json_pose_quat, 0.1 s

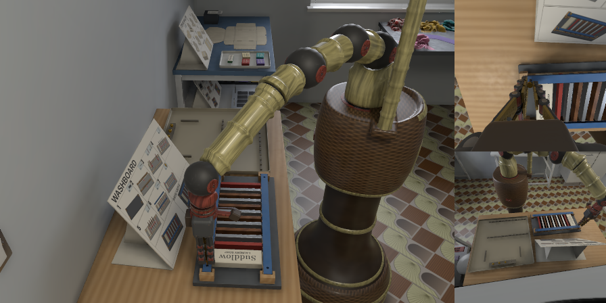R 417 735 96, 0 0 -100, 24 -97 0, 11. Base. Camera 154 1376 950, 24 -77 -59, -96 -29 -1
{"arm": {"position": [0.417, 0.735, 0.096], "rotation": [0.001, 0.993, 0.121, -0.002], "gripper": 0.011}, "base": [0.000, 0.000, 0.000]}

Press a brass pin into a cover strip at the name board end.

{"arm": {"position": [0.420, 0.734, 0.092], "rotation": [0.001, 0.993, 0.119, -0.002], "gripper": 0.000}}
